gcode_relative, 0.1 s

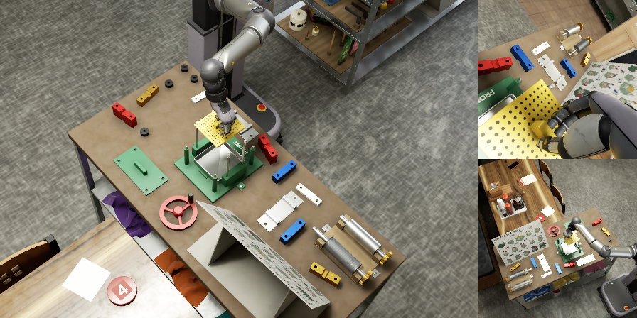R 457 -502 240, -28 -7 -96, 96 2 -28, 7, tips 13 27 106, 18 47 102, 4 46 100, -10 68 102. Base. Camera 1208 -1227 1646, -37 40 -84, 67 74 6

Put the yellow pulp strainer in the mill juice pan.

G91 G1 X0.5 Y0.6 Z-19.9 A0.0 B0.0 C0.0 S0.0
